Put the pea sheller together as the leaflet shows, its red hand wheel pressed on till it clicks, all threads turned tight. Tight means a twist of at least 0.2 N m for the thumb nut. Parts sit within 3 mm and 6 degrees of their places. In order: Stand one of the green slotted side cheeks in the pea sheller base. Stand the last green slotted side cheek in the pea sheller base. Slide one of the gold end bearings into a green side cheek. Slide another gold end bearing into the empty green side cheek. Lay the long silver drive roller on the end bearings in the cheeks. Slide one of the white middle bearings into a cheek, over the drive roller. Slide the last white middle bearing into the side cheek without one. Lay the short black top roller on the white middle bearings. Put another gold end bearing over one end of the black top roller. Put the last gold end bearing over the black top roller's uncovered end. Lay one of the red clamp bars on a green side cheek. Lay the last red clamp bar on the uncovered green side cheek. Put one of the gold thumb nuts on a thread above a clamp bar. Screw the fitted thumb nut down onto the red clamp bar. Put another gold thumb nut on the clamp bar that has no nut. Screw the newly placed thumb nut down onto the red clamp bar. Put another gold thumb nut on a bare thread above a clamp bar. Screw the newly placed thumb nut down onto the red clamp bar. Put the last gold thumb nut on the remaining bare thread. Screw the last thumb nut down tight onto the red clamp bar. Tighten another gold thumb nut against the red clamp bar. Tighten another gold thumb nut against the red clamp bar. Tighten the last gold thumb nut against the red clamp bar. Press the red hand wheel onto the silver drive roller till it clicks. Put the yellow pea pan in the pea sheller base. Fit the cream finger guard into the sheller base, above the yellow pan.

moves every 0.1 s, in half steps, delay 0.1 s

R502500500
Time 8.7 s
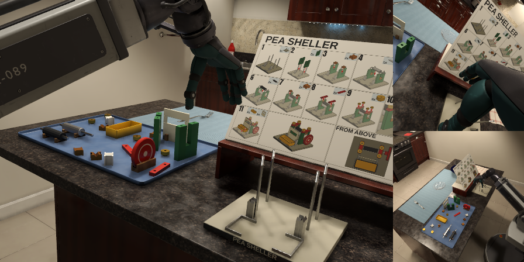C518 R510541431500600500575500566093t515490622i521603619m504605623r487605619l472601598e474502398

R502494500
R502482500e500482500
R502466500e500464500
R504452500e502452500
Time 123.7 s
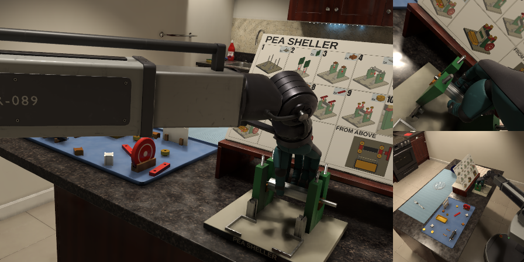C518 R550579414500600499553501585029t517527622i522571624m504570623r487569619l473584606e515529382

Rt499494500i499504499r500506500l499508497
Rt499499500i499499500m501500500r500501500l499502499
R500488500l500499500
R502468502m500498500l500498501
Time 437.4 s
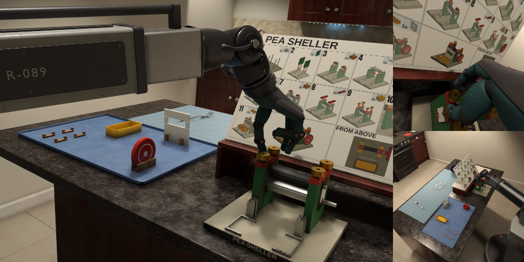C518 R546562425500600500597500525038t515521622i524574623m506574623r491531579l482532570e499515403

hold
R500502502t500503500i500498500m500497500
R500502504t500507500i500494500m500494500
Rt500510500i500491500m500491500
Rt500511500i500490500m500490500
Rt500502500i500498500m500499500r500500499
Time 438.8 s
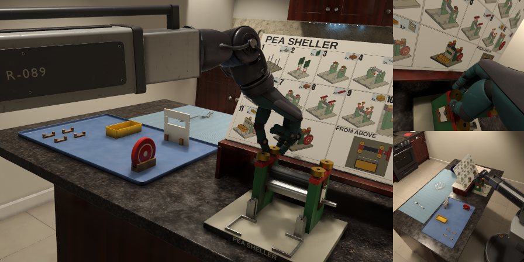C518 R545562426500600500598500517017t513531621i523563622m505563621r492530572l484531562e498515404

R504500500500560500500
R504500500500568500500t508527488m500487495r500499496l500500497
R504500498498570500500
R502500496498570500500i498492497m500485494r500500496
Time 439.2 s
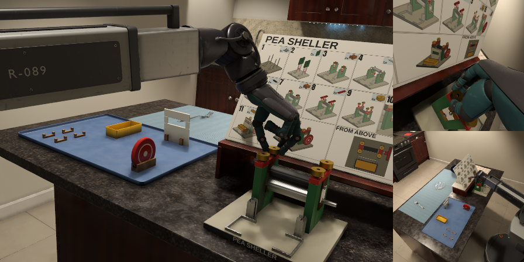C518 R546562426500600501597500475016t512532621i523560622m506565622r492528568l483531558e497515413

R502500496498566500500
R502500496498544502500t511526488m499484493r500500497
hold
Rt515526489i498491498r500501497
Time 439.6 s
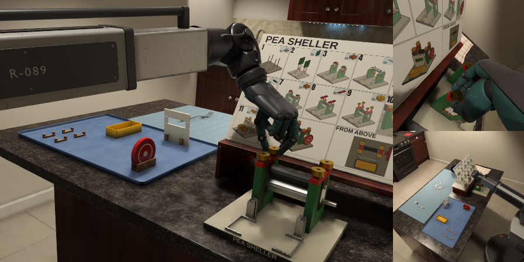C518 R546562426500600501582500442016t508533620i524561622m506565622r492528565l483531557e501515424

R500500496500502500500
Rt514526488i498488496m500487494
hold
Rt510520492i498490497m500490496r500500499
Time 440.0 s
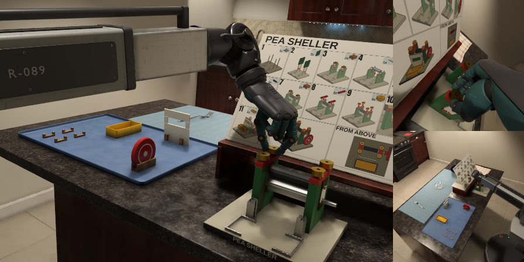C518 R545562426500600500581500441016t511532621i524563622m506563622r492529564l483531556e501515424

R504500502t503507498i499497500m499497499
Rt499500500i500501500m499500500r500500501l501500500
Rt500499500i500501500m499501500r499500500l501500500
Ri500501500r500500499l499500500
Rt502500499i500501500m500501499r500500499l499500500
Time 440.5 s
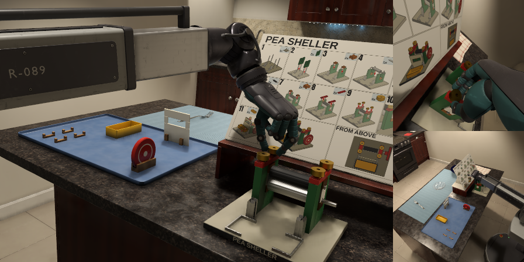C518 R546562426500600500581500441020t509530621i524565622m505564622r492529565l483531556e501515424

Rt502498499i500503500m500503499
Rt503492500i500507500m501508500r500500503l500500502
Rt504491501i500507500m501508501l500500508
Rt503495501i500504500m501504501r499501509l500501510
R502500500500492500500t502499501r499501504l500501509
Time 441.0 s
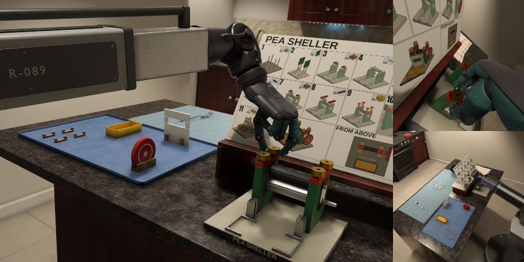C518 R546562426500600500581500441033t513524621i524571623m506571622r492529566l482531559e501515424

R502502500500456500500r499502508l500501505
R500502498500416500500
R500500498500394500500r500501503l501501502
R500498498502388500500r500501502l500501504
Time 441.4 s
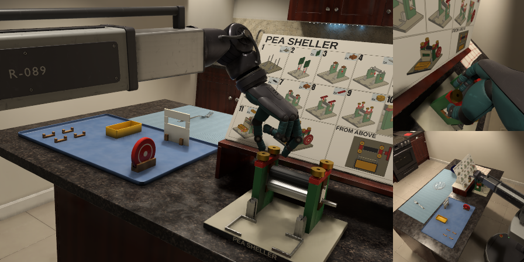C518 R546563426499600500595501468035t514522622i524572623m507572623r491531576l482532567e498515417

R502498500502388498500l500501502
R502498498504394498500l500500502
R504498498504432498500
hold
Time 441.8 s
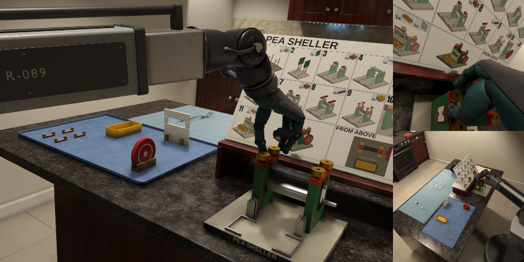C518 R545563426500600499590501544035t515522622i524572623m507572623r491532578l482532570e500515399

hold
R500500502500500500500
hold
R502500500
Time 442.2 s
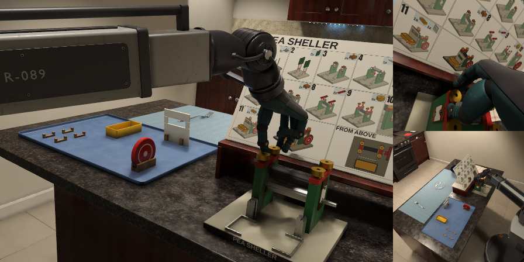C518 R546562426500600500584500554035t515522622i524572623m507572623r491532578l482532570e502515397

hold
hold
Rt500504500i500499500m500497500
Rt500507500i500496500m500494500
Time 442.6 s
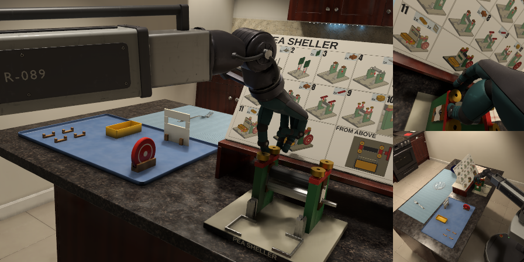C518 R546562426500600500584500554034t515523622i524572623m507572623r491532578l482532570e502515397

Rt500510500i500492500m500491500
Rt500507500i500490500
Rt500499500i500492500
Ri500497500m500501500
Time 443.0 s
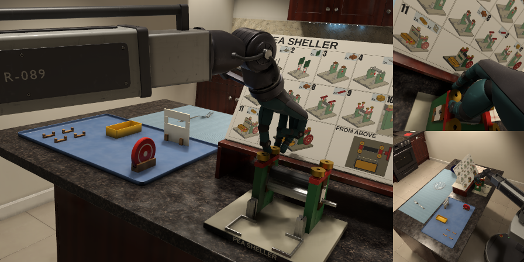C518 R546562426500600500584500554020t515529623i524564623m507564623r491532578l482532570e502515396

Rt502512496i499497499m499495498r500499498l501500500
Rt503524492i498493498m499490496r500499496l501499497
Rt502519494m499491497l502499496
Rt502519493i498491498m500491497r500499496
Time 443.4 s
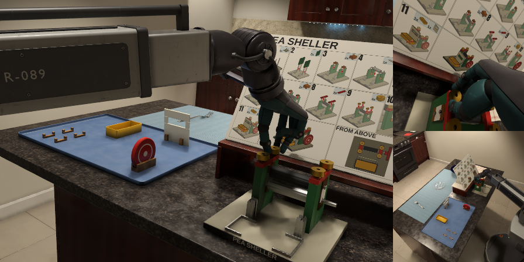C518 R546562426500600500584500554017t515531622i524563623m506563622r492531576l482531568e502515396

R502500502500508500500t502522492i498489497m500490496r500499496l502500496
R502500502500522500500t502522491r500499496l501499496
R502500502500540502500t503523491i498489497r500499496l501499496
R502500500500556502500m500489495r500499496l501499496
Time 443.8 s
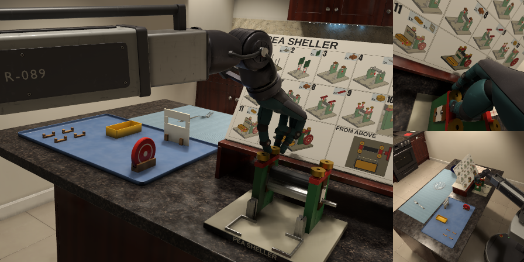C518 R546562426500600500589500545017t513531622i523562623m506563623r492530572l483530563e501515398

R502502500500566500500t506524490i498489497r500499496
R502502500500568500500t508524490m499488495r500499496
R502500502498570500500t509525489i498487496m499488495r500499496l500501499
R502500502498570500500t512527488i498486496m499486494r500500496l500501499
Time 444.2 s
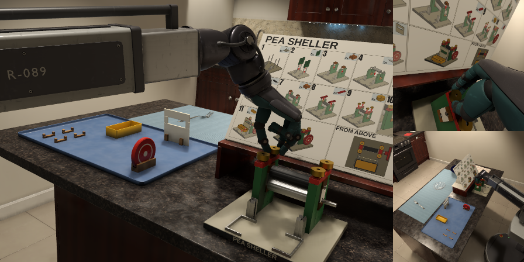C518 R546562426500600501600500501015t508532621i523562623m506563622r492528568l484530559e497515407

R502500502498570500500t514527488m499485493l500501499
R502500502500568502500t516527488r500500497l500501499
R502500504500570502500t518527488i497486495m500488494r500500497
R500500502498570502500
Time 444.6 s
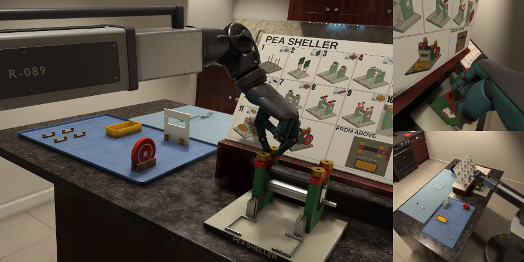C518 R546562425500600501588500453011t504534620i524561623m505559621r492528565l483531557e499515419

R501500508498554502500t514525489i497489496
R503500510498528502500
Rt514525489i497486496m499488495
hold
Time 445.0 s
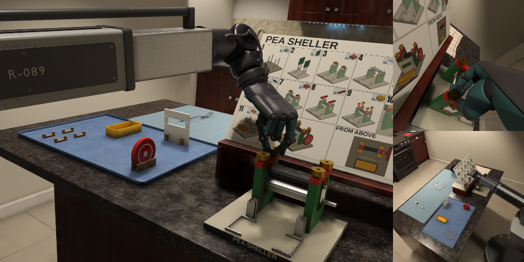C518 R545562425501600500570500428006t503539618i524562622m506558621r492529564l483531556e503515427

hold
Rt515517493i498487497m499491496r500501500l500500502
Rt513503499i499497499m500501499r499501505l500501504
Rt509487503i500508500m500511501r499501506l500500510
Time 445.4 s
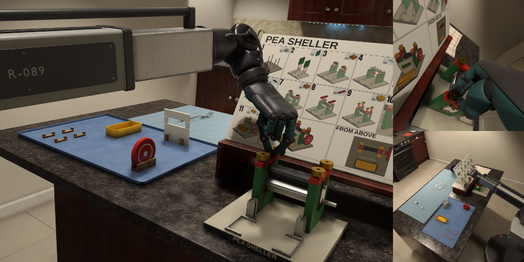C518 R545562425500600500569500428003t502542618i525561623m506558621r492529565l483531557e504515428

Rt508481504i499512501m501515502r499502511l500501511
Rt511480504i500512500m501514502
Rt513486502i499506499m500507501r500501504l500501506
Rt506496501i500501499m500501500r500500502l500501502
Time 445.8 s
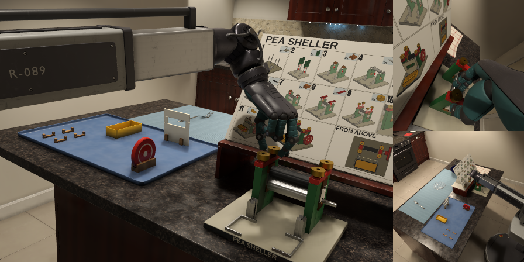C518 R546562426500600500570500428036t511523622i524573624m507573623r491531577l482532568e504515428

Rt502501500r500500501l500501502
hold
R502500498
R502500498502482500500l500500501
R502500500502450500500
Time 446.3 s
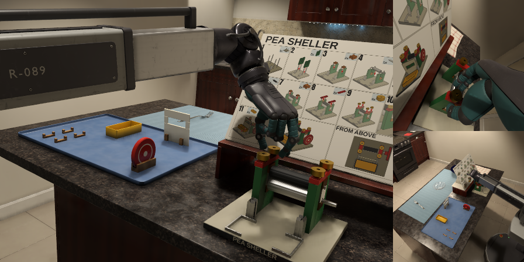C518 R546562426500600500570500428037t516522622i524573623m506573623r491531578l482532570e504515428

R500500500500426500500
R500500498500416500500
R500500500500432498500
R502500498502466498500
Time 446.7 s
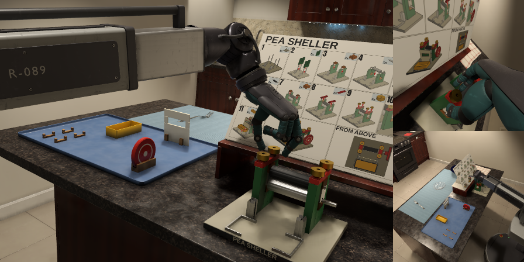C518 R546562426499600500594501466036t516522622i524573623m506573623r491531578l482532570e498515417

hold
R502500500
R502500500500500500500
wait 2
Rt500503500i500498500m500496500
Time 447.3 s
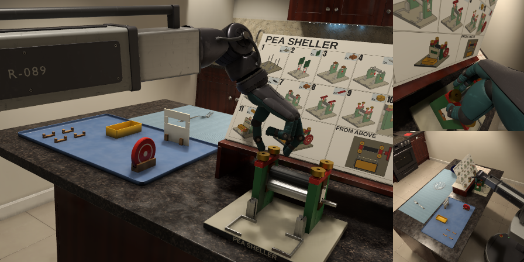C518 R546562426500600500598500481036t515522622i524573623m506573623r491531578l482532570e497515413

Rt500505500i500496500m500495500
Rm500495500
Rt499504500i500496500m500495500
Rt499504500i500496500m500495500
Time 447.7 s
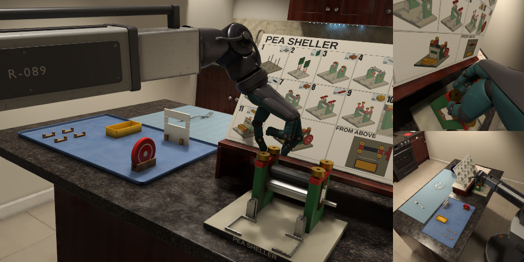C518 R546562426500600500598500481028t516526622i524569623m506568623r491531578l482532570e497515413

Rt500504500i500496500m500495500
Rt500504500i500496500m500495500
Rt500499500i500496500m500500499
Ri500496500
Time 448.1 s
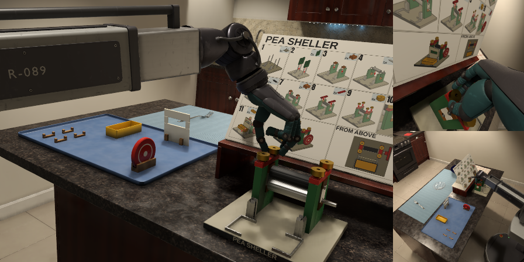C518 R546562426500600500598500481021t515529622i524565623m506564624r491531578l482532570e497515413

Ri500495499m500500499
Rt501511497i499496499m500494498r500500499
Rt503526490i498489497m499487495r500499496l501499497
Rt503526490i497489497m499487495l502499496
Rt503527489i497486496m499486495r500499496
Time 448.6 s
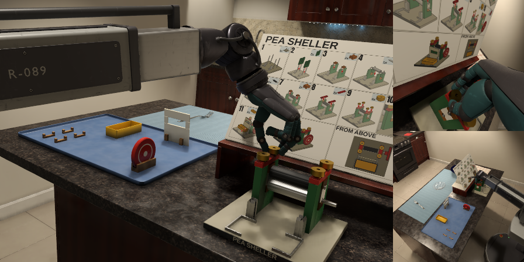C518 R546562426500600500598500481017t515530621i524562623m506563622r491531577l482532569e497515413

R500500502500508500500t504531486i497484495m499484493r500499496l502500496
R500500502500522500500t504533484i497482494m499483492r500499496l501499496
R498500502500534500500m500483492r500499496l501499496
R496500502500538500500r500499496l501499496
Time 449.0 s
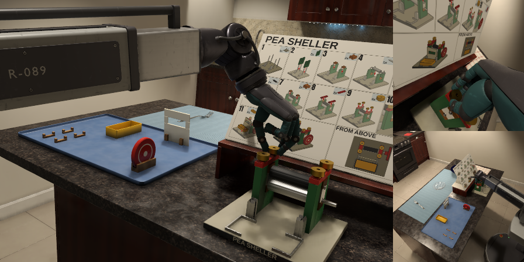C518 R546562426500600501596500471015t513532621i524562623m504562622r492530572l483531563e497515415

R496500502500540502500t507533483i497481493m501482491r500499496l501500497
R498500502500540502500t509536480i496478492m499478489r500499496l501500497
R498500500500540502500t512539476i495476491m498474486r500499496
R498500500500538502500t514541474i495476490m497473485r500500496l500501498
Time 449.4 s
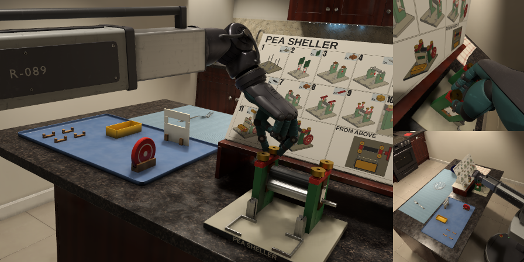C518 R546562426501600501584500446015t509533621i524562623m508564623r492528568l484530559e499515422

R498500502498538502500
R500500502498540502500t515540475i491480492m498472485r500500497
R500498502500532502500
R498498500t519539475m499471484r500500497
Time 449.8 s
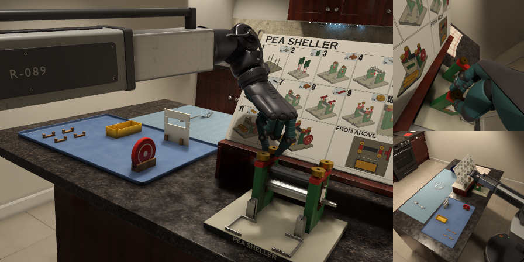C518 R546563426500600500566500425011t506535620i528556621m506565623r492528565l483531557e504515429

R496498500500506500500t521539474i492481491m498470482
hold
Rt522539474i492479491r500501498
Rt514522491i496489497m499483493r500500499
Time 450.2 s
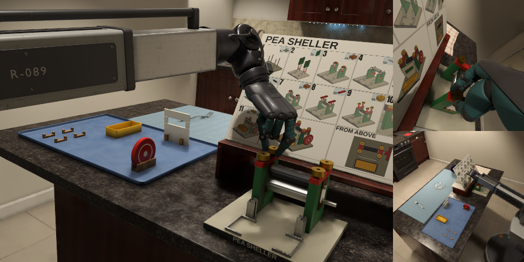C518 R546562427501600500564499423011t505535620i525558622m506565624r492528564l483531556e505515430

Rt501500500i501499500m500499500r500500501l500500501
R496500498i501499500m500501500l500500501
Rt501499500i500499500l501500500
Ri499500500r500500499l500500499
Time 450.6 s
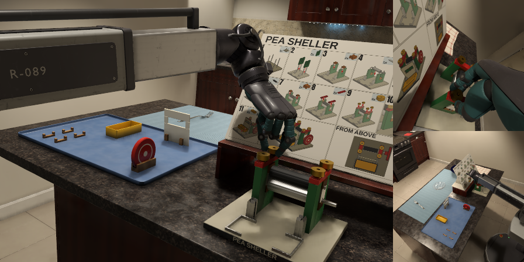C518 R546562427501600500563499423015t504534620i528559622m506568624r492528565l483531557e505515430

Rt501499500i499500500m500499499
Rt501495500i499503501m500503499r499500500l500500501
Rt506491501i498507501m500506499r500500504l500499505
Rt508490502i496514500m500510499r499502509l500500509
Rt507491502i494517499m500509500l500501510
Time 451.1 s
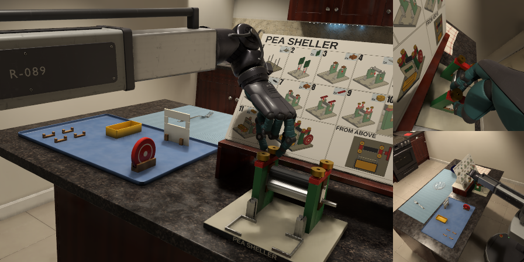C518 R545562427500600500563500422024t507529620i528564623m506571623r492528566l483531558e505515430

Rt504495501i496510499m500504500r500501504
Rt502498500i499501499r500501503l500501506
Rm500498500r500501503
Rt501500500i501497500m500497500
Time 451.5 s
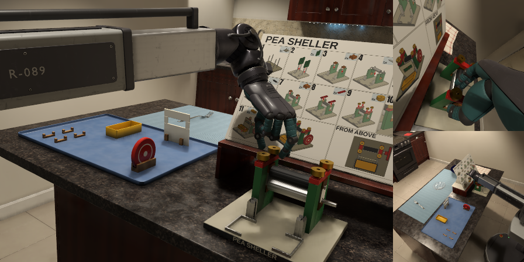C518 R545562426500600500563500422042t514521622i522577623m506579623r492530575l482531567e505515430

Rm500497500l500501502
Rm500497500
hold
hold
R498484504502490500500t501497500i500502500m500502500
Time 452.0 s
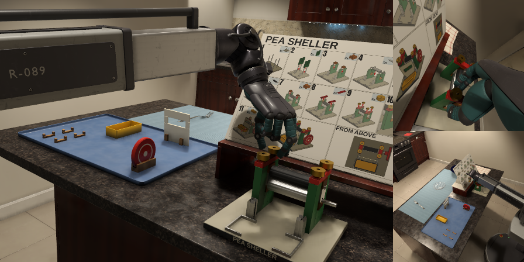C518 R545562426500600500563500422039t514521622i523575623m506575623r491531578l482532570e505515430

R491468509506480500500t501494500i500506500m500506500
R479464516508470499500t500491500i500509500m500509500
R470470524508464501500t500489500i500510500m500510500
R462478531508462503500t500488500i500510500m500511500
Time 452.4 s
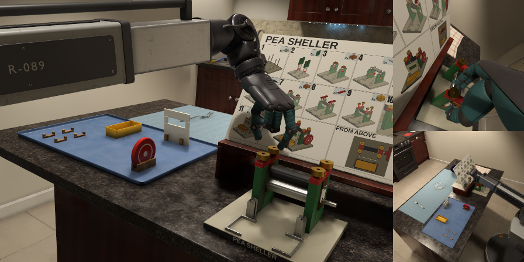C518 R543557428500600503572502431049t515516622i523580623m506580623r491531578l482532570e501510428

R458486533510464505500t500488500i500511499m500511500
R455492536510464505500t500489500i500511498m500511500
R453496538510464505500t500489500i500510498m500511500
R449498538513464507500t500489500i500509497m500511500
